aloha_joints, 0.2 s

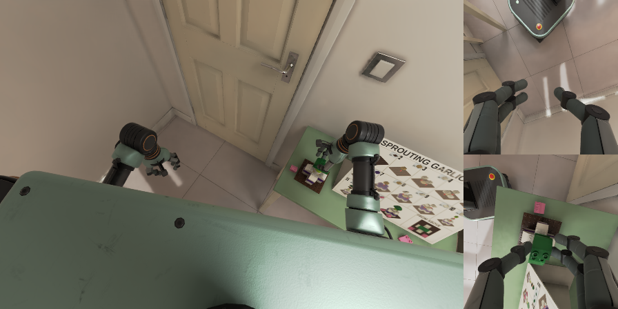R joints 8 13 96 19 -101 9, 471 -290 890, 5 9 -99, 99 -11 4, 30, tips 0 -21 145, 12 30 147, -12 21 147. L joints -18 25 125 25 -103 -34, 317 309 908, 0 0 -100, -67 74 0, 42, tips 0 30 146, 12 -29 147, -12 -28 146. Torso joints 831. Base. Camera 113 12 1571, 43 8 -90, 19 -98 0
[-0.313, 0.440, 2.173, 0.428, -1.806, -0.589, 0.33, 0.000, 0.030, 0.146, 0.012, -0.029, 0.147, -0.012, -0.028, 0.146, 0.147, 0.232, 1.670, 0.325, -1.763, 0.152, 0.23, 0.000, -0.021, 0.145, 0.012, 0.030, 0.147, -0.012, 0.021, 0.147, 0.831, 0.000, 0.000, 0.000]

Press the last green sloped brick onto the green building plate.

[-0.313, 0.440, 2.173, 0.429, -1.805, -0.589, 0.33, 0.000, 0.029, 0.146, 0.012, -0.029, 0.147, -0.012, -0.029, 0.146, 0.144, 0.230, 1.643, 0.323, -1.736, 0.143, 0.12, 0.000, -0.013, 0.142, 0.012, 0.030, 0.147, -0.012, 0.007, 0.142, 0.831, 0.000, 0.000, 0.000]
